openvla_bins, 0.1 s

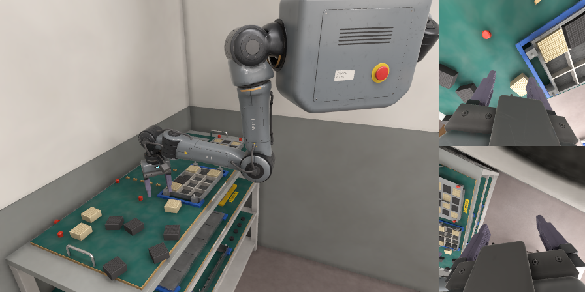R 395 -345 1355, 2 91 41, 98 -10 15, 94. L -220 161 1054, 3 91 41, 93 -18 33, 63. Base. Camera 656, -3 -91 -41

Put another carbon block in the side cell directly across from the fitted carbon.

128 128 128 128 128 128 255 120 135 113 127 114 122 172 128 128 128
